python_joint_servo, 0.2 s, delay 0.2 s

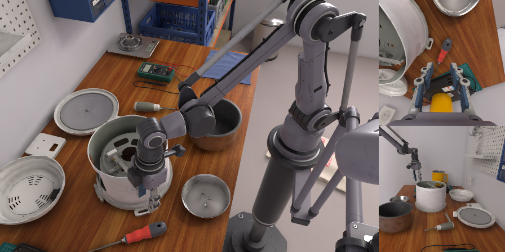R joints -40 20 126 1 82 -15, 361 309 179, 10 11 -99, -81 58 -2, 41. Camera 162 634 868, 18 -64 -75, -96 -27 0
arm.servo_j([-0.700, 0.355, 2.199, 0.017, 1.427, -0.255])
arm.gripper.move(0.041)

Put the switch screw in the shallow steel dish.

arm.servo_j([-0.570, 0.430, 2.020, 0.023, 1.509, -0.625])
arm.gripper.move(0.029)
